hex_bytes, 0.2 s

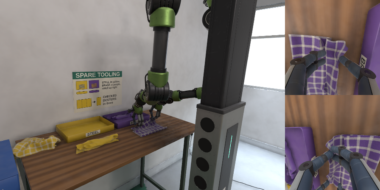R 100 440 1252, -21 95 23, 68 31 -66, 0, tips 0 -6 144, 12 4 146, -12 4 146. L -22 462 1157, 0 100 0, -58 0 81, 31, tips 0 25 145, 12 -24 146, -12 -23 147. Base. Camera 1344, 1 21 98, 100 -4 0

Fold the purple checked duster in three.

800800800800800800FFF80080080080080080080080080082983B8538527F57AABF6800800800800800800800800800800800800
